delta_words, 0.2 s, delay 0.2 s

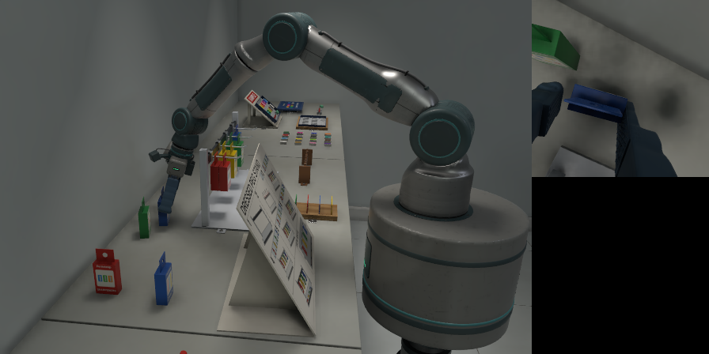R -277 554 1304, -29 96 -2, -5 0 100, 63. Base. Camera 611, 0 34 94, 100 -1 0

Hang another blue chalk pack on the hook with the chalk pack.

R right 1 tipaway 0 close 20 B500500500
